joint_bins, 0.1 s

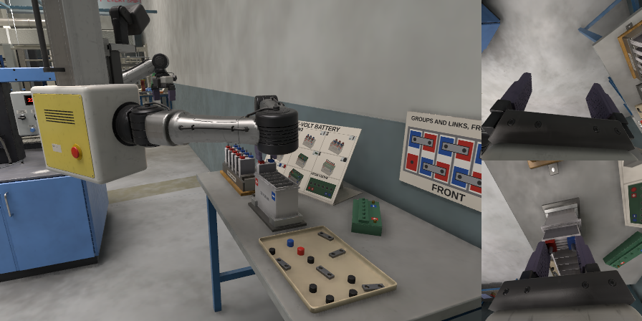R joints 94 86 -89 124 93 -94 -13, 374 -428 194, 0 1 -100, 77 -63 0, 45. L joints 99 39 -71 88 97 -115 52, 548 233 367, 0 0 -100, 0 -100 0, 94. Torso joints 280. Base. Camera -563 -929 477, 81 52 -27, 54 -84 -3

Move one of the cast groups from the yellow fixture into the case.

124 128 126 128 124 133 128 98 128 128 128 128 128 128 128 255 128 128 128 128
